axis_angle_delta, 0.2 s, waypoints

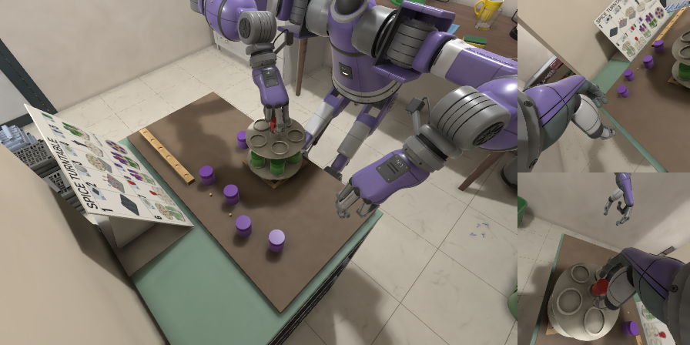R 454 60 188, 0 -1 -100, 43 90 -1, 42, tips 15 18 124, 24 75 125, 6 75 125, -10 40 65. L 526 360 204, 1 0 -100, -92 39 -1, 50, tips 15 -14 125, 24 -79 126, 7 -80 126, -10 -41 66. Base. Camera 845 431 652, -41 -47 -79, -73 68 -3

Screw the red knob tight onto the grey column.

right position: 0.1 0.1 0.0; rotation: 0.02 0.02 1.00 23.4; gripper: 4.3; thumb: -0.1 -0.1 0.0; index: 0.0 0.0 0.0; middle: 0.0 0.0 0.0; ring: 0.0 0.0 0.0
left position: 0.1 0.0 0.0; rotation: 0.88 0.19 -0.44 0.2; thumb: 0.0 0.0 0.0; index: 0.0 0.0 0.0; middle: 0.0 0.0 0.0; ring: 0.0 0.0 0.0
base: 0.0 0.0 0.0
